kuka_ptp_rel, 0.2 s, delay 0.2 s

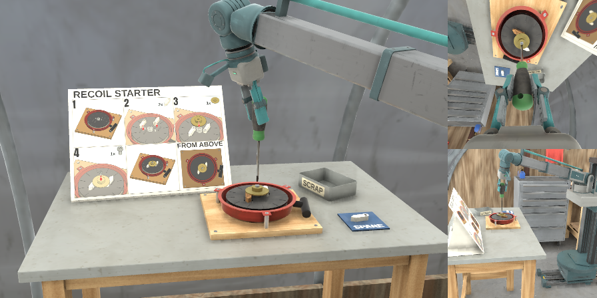R joints -35 102 273 248 -18 -108 105, 857 476 1108, 8 -29 -95, 97 26 0, 32. Torso joints 624. Camera -147 705 1341, 95 -14 -29, -15 -99 1

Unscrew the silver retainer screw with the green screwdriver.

PTP_REL {A1 -0.01, A2 -0.27, A3 -0.6, A4 -0.5, A5 0.02, A6 0.26, A7 0.10}
GRIP(23.0)
